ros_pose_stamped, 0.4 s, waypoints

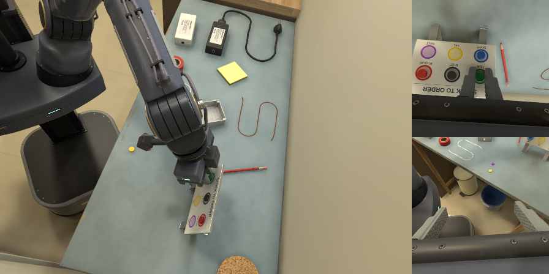R 377 -58 202, 0 77 -64, 100 -1 -1, 110. L 615 326 109, 22 25 -94, -73 68 1, 14. Camera 769 166 656, -38 33 -86, 50 86 11
right_pose: {position: {x: 0.3766, y: -0.0585, z: 0.2024}, orientation: {x: -0.646, y: -0.635, z: -0.298, w: 0.302}}
right_gripper: {position: 0.1100}
left_pose: {position: {x: 0.6153, y: 0.3255, z: 0.1090}, orientation: {x: -0.393, y: 0.904, z: 0.071, w: 0.151}}
left_gripper: {position: 0.0140}

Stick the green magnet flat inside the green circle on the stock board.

right_pose: {position: {x: 0.3766, y: -0.0587, z: 0.2024}, orientation: {x: -0.646, y: -0.635, z: -0.298, w: 0.302}}
left_pose: {position: {x: 0.6167, y: 0.3268, z: 0.1073}, orientation: {x: -0.394, y: 0.904, z: 0.070, w: 0.152}}
left_gripper: {position: 0.0110}
